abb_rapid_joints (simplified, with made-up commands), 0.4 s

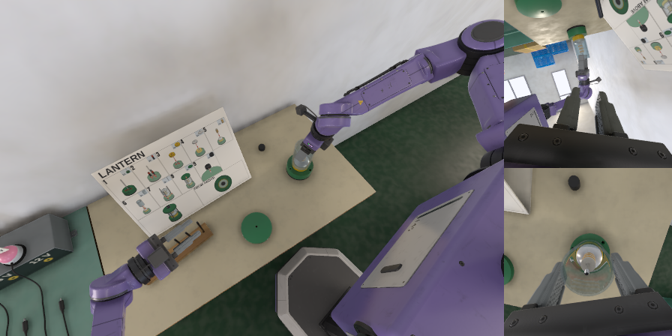R joints 102 52 61 121 53 74 42, 457 -170 145, 22 4 -97, 19 -98 0, 70. L joints 78 75 74 87 152 86 13, 470 273 223, 3 -99 -15, 91 -4 42, 27. Torso joints 827. Base. Camera 249 238 814, 37 -30 -88, -67 -74 -3
T_ROB_R: MoveAbsJ [101.9,51.7,60.6,121.1,53.3,73.6,41.8], v10, fine, tool0;
T_ROB_R: g_MoveTo 70.4;
T_ROB_L: MoveAbsJ [78.1,74.9,73.7,87.4,152.0,86.0,13.1], v10, fine, tool0;
T_ROB_L: g_MoveTo 26.5;
Set_torso [826.8];
Set_base [0.0,0.0,0.0];

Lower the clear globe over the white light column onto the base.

T_ROB_R: MoveAbsJ [99.6,50.8,59.7,119.9,51.4,71.5,43.4], v50, fine, tool0;
T_ROB_R: g_MoveTo 66.5;
Set_base [-0.1,0.0,0.0];
